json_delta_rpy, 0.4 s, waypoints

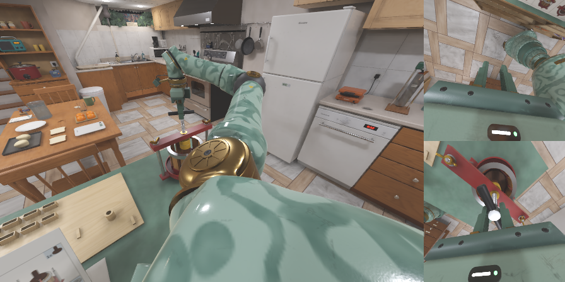R 227 -680 316, 0 0 -100, 13 -99 0, 23. L 376 263 350, -1 0 -100, -66 -75 0, 26. Base. Head -86 35. Camera 54 -88 596, 6 -82 -57, -100 -7 0

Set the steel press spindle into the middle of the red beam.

{"right": {"position": {"x": 0.3, "y": -0.2, "z": -1.4}, "rotation": {"roll": 0.0, "pitch": 0.0, "yaw": -0.2}, "grip": 0.58}, "left": {"position": {"x": 0.3, "y": -0.4, "z": 0.1}}, "base": {"forward": 0.1, "left": 0.0, "turn_left": 0.0}}
